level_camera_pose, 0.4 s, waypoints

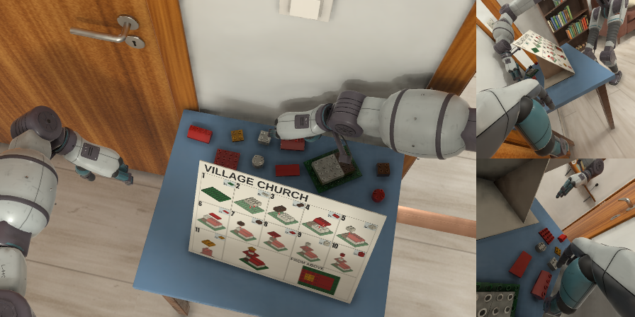R 111 1389 635, 2 96 27, -100 -1 8, 50, tips 21 10 153, 22 106 155, 9 54 93. L -355 1354 503, 0 100 0, -99 0 13, 50, tips 21 -10 153, 21 -106 155, 9 -54 93. Base. Camera 1449, -2 93 38, 100 2 0
R528847409502596527400499508050t500500500i500500500m500500500 L411838376500600500401500513050t500500500i500500500m500500500 B500500500

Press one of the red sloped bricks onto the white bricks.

R528855408503596527400500509050 Lm500500499
